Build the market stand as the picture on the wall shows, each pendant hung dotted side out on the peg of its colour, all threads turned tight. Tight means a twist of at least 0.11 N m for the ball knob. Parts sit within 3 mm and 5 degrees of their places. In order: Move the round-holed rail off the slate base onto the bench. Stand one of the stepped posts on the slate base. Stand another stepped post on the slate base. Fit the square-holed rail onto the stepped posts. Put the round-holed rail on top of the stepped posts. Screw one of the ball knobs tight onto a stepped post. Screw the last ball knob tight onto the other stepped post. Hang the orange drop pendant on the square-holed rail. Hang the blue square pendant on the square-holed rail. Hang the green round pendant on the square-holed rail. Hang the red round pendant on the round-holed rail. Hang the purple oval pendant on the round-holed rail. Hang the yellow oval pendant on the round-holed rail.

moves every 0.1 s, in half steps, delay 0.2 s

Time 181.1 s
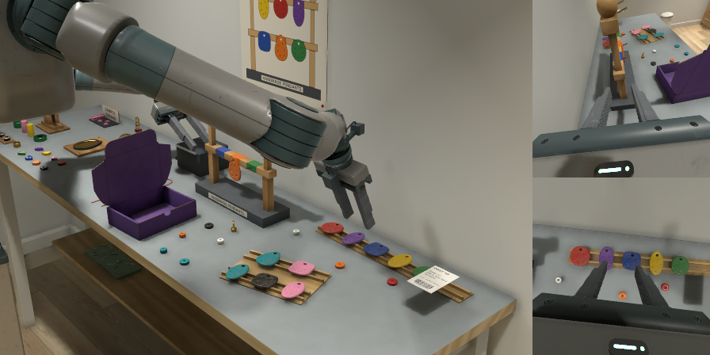C523 R554687612529593522560500420059e508597520 L455677715555550433423500436042e338624735

R515532497
R506524499
R502514500
R500506502
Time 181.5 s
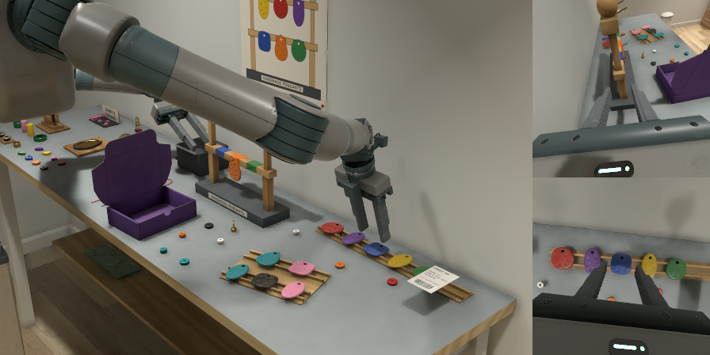C523 R560694610523596517560500420059e509598526 L455677715555550433423500436042e337624735

hold
hold
hold
hold
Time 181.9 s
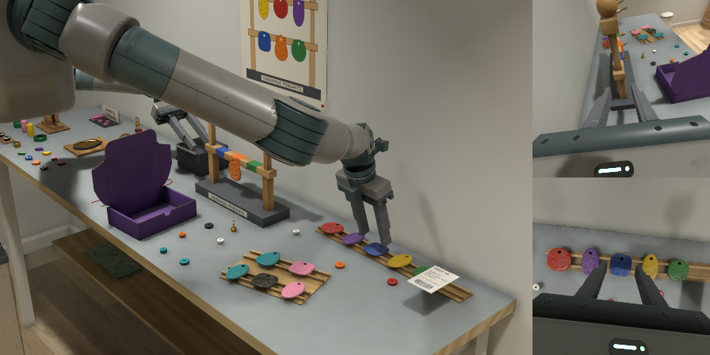C523 R561696610524596517560500420059e509599528 L454677715555550433423500436042e337624735

R498498498
R498500498e502512502 Le503510505
R500506498
R502514500500502500500
R503522503
R503530505
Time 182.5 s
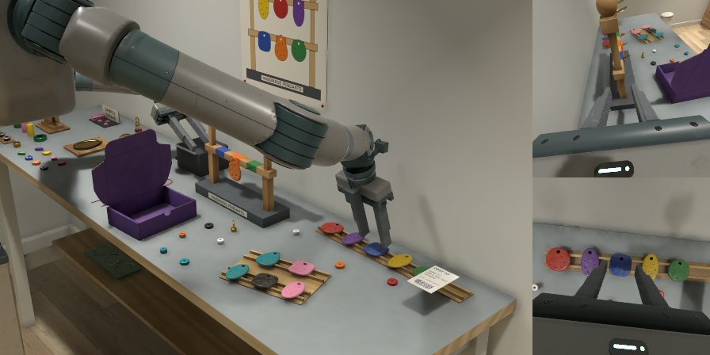C523 R561697610524596517560500420059e509601527 L454677715555550433423500436042e337625736

R505532503
R505526503
R502520502
R500512500
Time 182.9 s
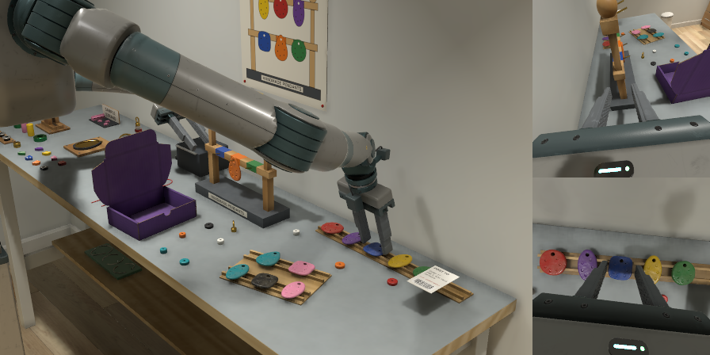C523 R562702611524596517559500419059e508603530 L454676715555550433423500436042e337625736

hold
hold
hold
R498504500502500500488
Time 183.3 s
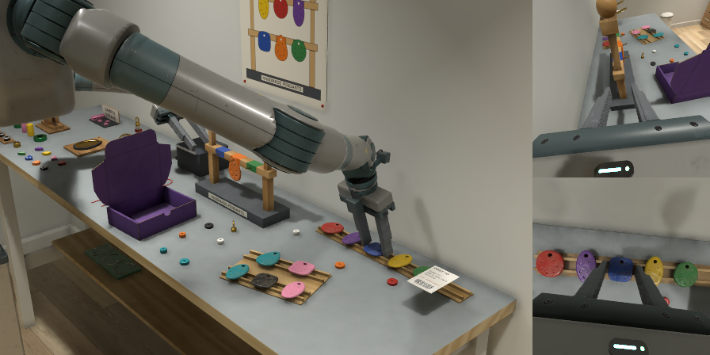C523 R563703611524596517559499419059e508605531 L454676715555550433423500436042e337625736

hold
R498504500
hold
R498504500502500500494
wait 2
R497500497
R497492497
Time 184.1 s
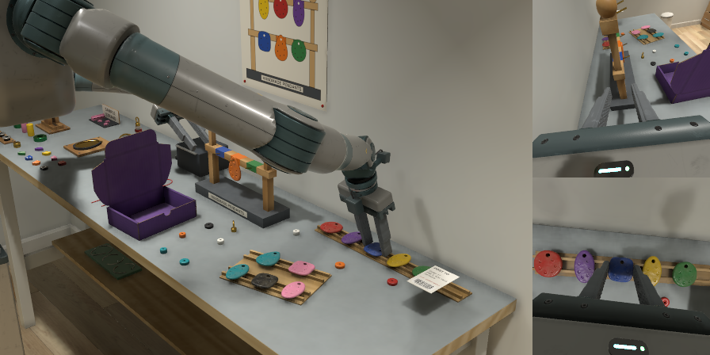C523 R563703611524596517559499419051e508605531 L454676715555550433423500436042e337625736

R490480498
R484464500502500498500
R468448507506500493500
R445440519508498490500
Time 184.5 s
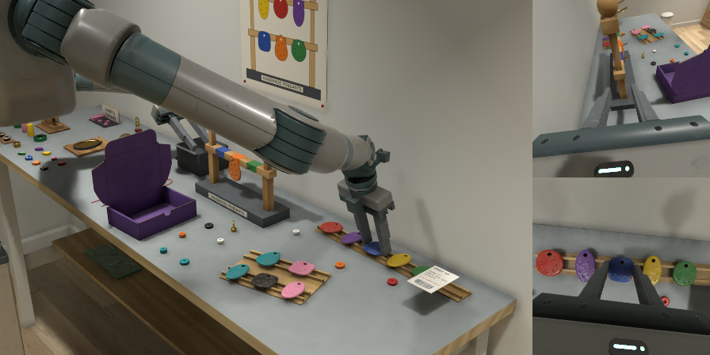C523 R562702611524595518559500419051e508604530 L455677715555550433423500436042e337625736

R419442533514498483500
R395450551520498476500
R376464563525498469500
R367472573528496465500
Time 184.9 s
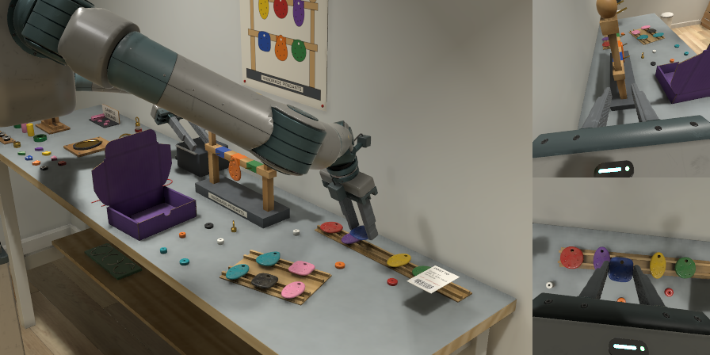C523 R552692615531592523559500420051e507602523 L454676715555550433423500436042e337625736

R362480578530496466500
R362482580531496464500
R361484582531496464500
R361484582531496464500
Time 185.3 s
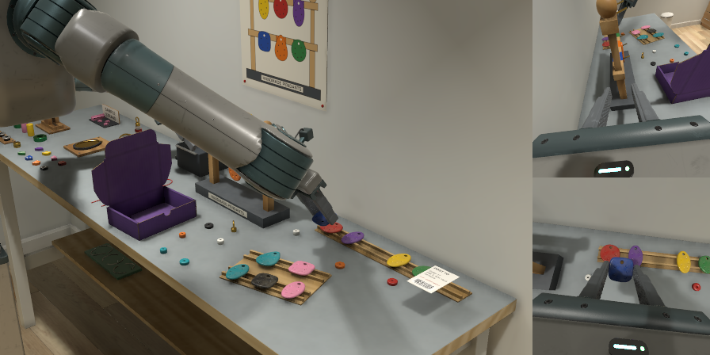C523 R530688626547580537561501421051e502610519 L454676715555550433423500436042e337625736

R361484584531496464500
R361484584531498464500
R360482586531498462500
R362478586531498462500
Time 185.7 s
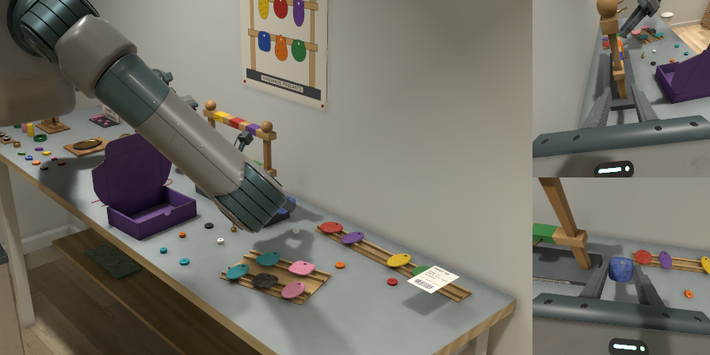C523 R507686640561561551563502423051e491628524 L454676715555550433423500436042e337625736

R364472589531496462500e404590583
R367468592531496462500e406578590
R370464596531496462500e409566599
R376462598531496462500e407556605
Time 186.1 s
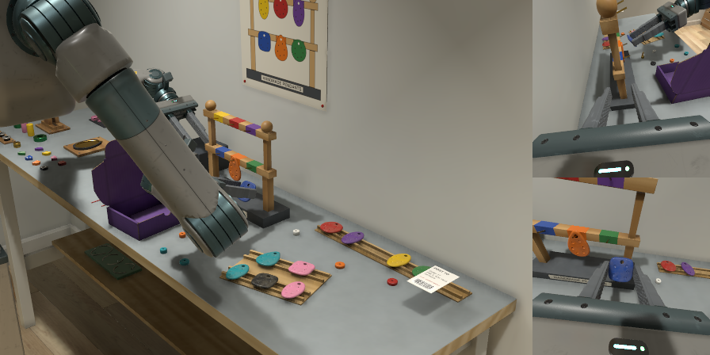C523 R483682655571537560565501424051e474646537 L454677715555550433423500436042e337625736

R392460601531496464500e417542609
R413464600528496467500e429528607
R445472590522496474500
R473484576516496481500
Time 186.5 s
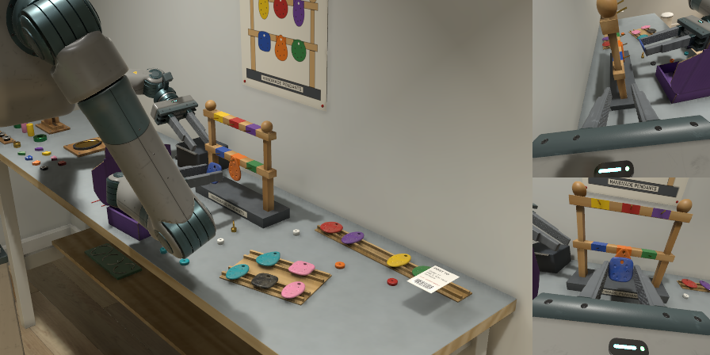C523 R463677672575509566566501425051e458657554 L454677715555550433423500436042e337625736

R498494557
R512502538
R516502522
R514502511500500500500
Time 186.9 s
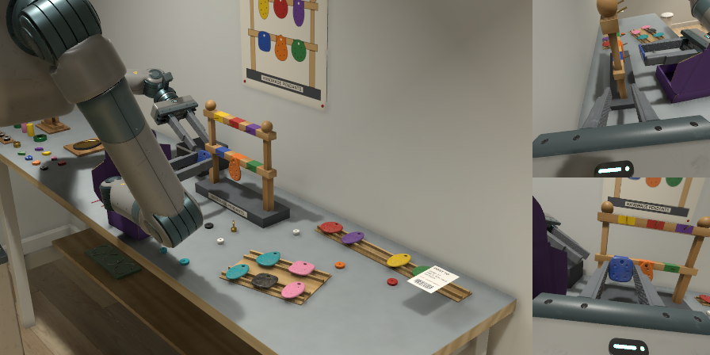C523 R458674685574495567567501426051e451658568 L454677715555550433423500436042e337625736

R507500506
hold
hold
hold
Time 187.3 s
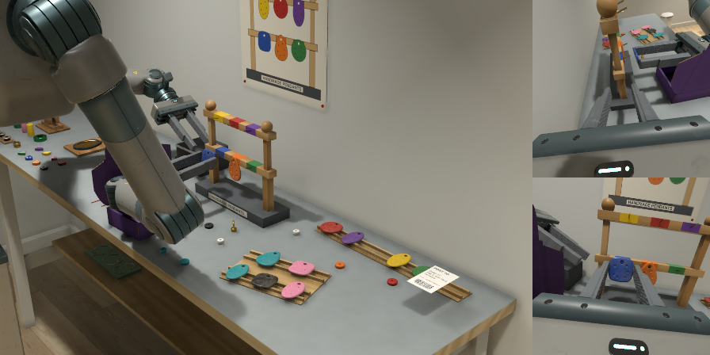C523 R461675688574495567567500426051e451658571 L454677715555550433423500436042e337625736

R501500496
R502500498
R506502499
R509502504498500498500
R515504507
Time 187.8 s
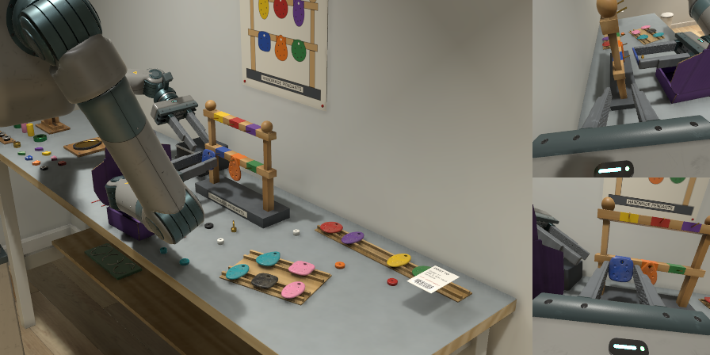C523 R461675688574495567567500426051e451658571 L454677715555550433423500436042e337625736

R516504510
R518504512
R518504512
R514504509
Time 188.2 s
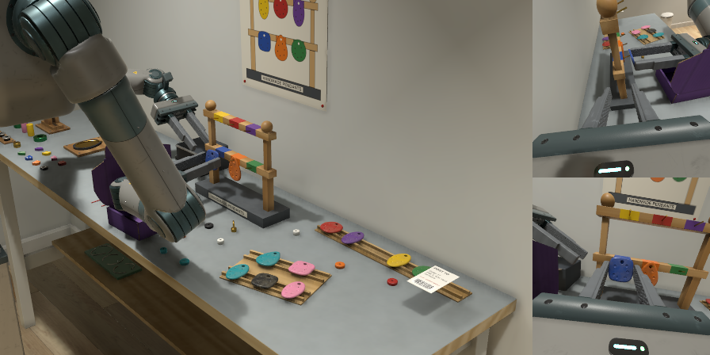C523 R463676690574495567567499426051e452657572 L454677715555550433423500436042e337625736

R509502504
R504500501
hold
hold
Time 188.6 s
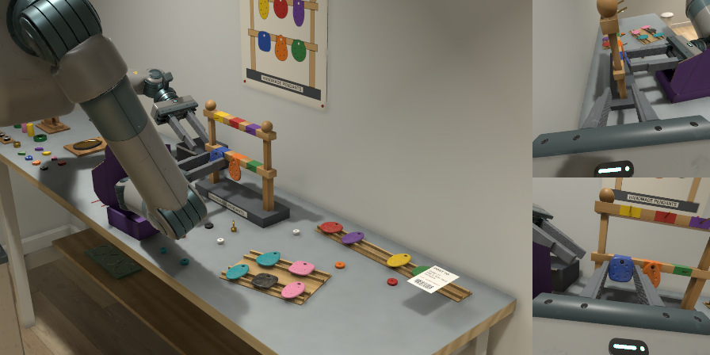C523 R466677692574495567567499426051e453657573 L454677715555550433423500436042e337625736

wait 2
R498498498
hold
R498498498500500500510
R498498498500500500505
hold
R493496492
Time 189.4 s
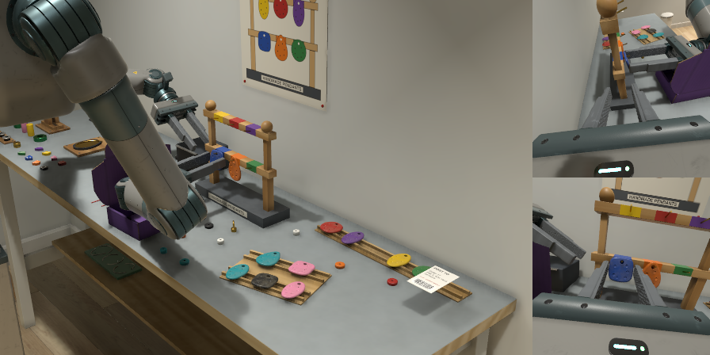C523 R466677692574495567567499426061e453657573 L454677715555550433423500436042e337625736

R490496488
R490490488
R493486492500500500460
R497478495500500500460e509496504
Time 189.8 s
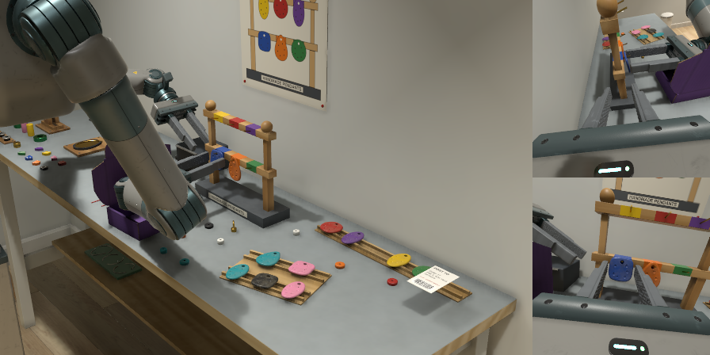C523 R465677691574495567567499426056e452657573 L454677715555550433423500436042e337625736

R498474498500500500487
R500474498
R502478500
R505486503
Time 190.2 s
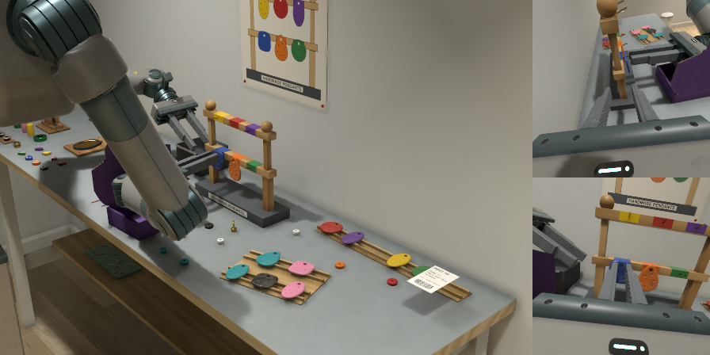C523 R464674690574495567567499426015e453657572 L454677715555550433423500436042e337625736

R509492506
R509498506
R509498504
R506500501
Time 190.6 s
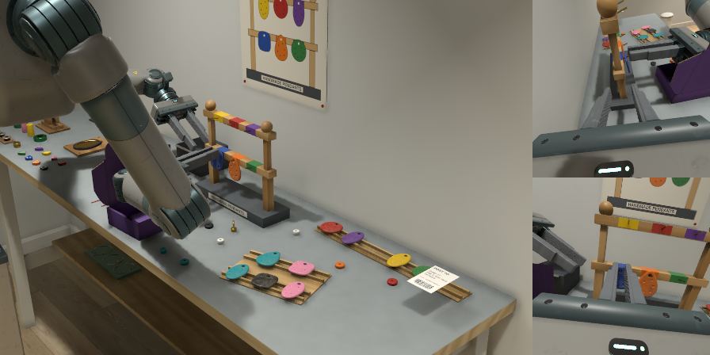C523 R465671691574495567567499426014e455656573 L454677715555550433423500436042e337625736

R506500501
R504500501
R504498501
hold
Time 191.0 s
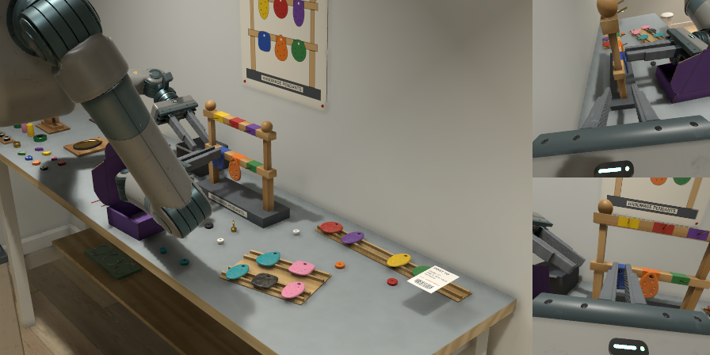C523 R466672692574495567567499426014e455656573 L454677715555550433423500436042e337625736

hold
hold
R499498496
R495498493
R484496480
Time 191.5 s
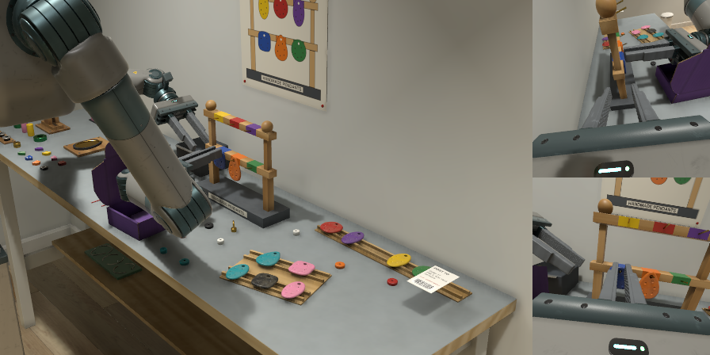C523 R467672693574495567567499426014e455656574 L454677715555550433423500436042e337625736

R473494463500500502500
R477494436497500505500
R493496412492500508500e520502429
R528500391489502514500e544492403
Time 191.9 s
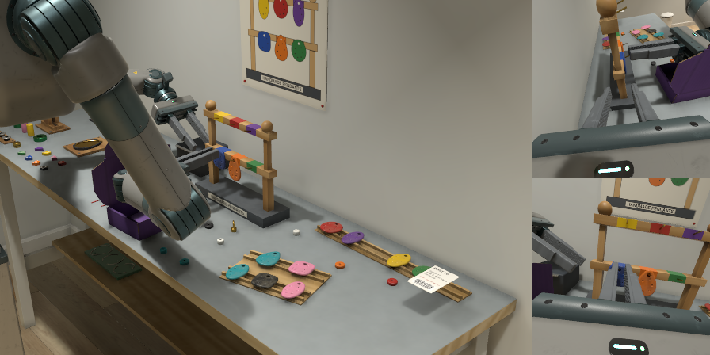C523 R464671689574496567567499426014e454656572 L454677715555550433423500436042e337625736

R561504382484502517500e563478389
R588508378483502521500e576462378
R604510380481502522505e585448375
R612510381480502524500e586434378
